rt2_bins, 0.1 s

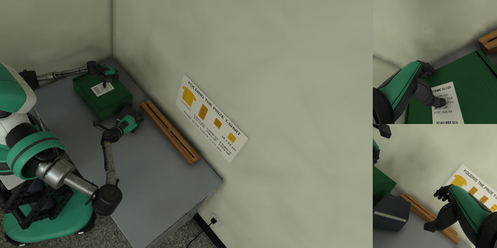R 507 -192 198, 58 9 -81, 80 11 59, 80, tips 15 -1 124, 22 94 125, 4 95 125, -13 95 121, -28 96 107. L 621 149 118, 5 1 -100, -99 -15 -5, 81, tips 15 0 124, 21 -94 125, 4 -97 126, -13 -95 121, -28 -96 107. Base. Camera -82 -816 1534, 50 27 -82, 70 -69 19

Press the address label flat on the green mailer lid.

0 128 128 128 128 128 128 42 128 128 128 128 128 128 128 128 128 128 128 128 128 128 128 127 129 132 126 129 132 45 128 128 128 128 128 128 128 129 128 128 128 128 128 128 128 128 128 128
